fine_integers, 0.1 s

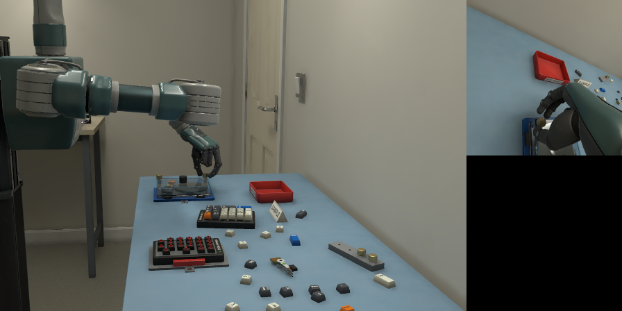R 443 154 905, 1 1 -100, 86 -50 0, 21, tips 15 28 124, 24 64 125, 6 64 125, -10 41 62, -21 39 57. Base. Camera 296 -1285 1246, 15 97 -20, 99 -15 1
44252,15382,90490,-27210,-15658,-111,2092,1514,2834,12441,2399,6434,12509,643,6419,12482,-1002,4080,6161,-2146,3854,5668,0,0,0

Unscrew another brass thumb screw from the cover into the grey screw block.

44283,15419,90432,-30248,-8769,-30,2118,1528,2785,12444,2398,6416,12519,641,6390,12480,-1002,3927,6392,-2147,3912,5908,4,-6,4
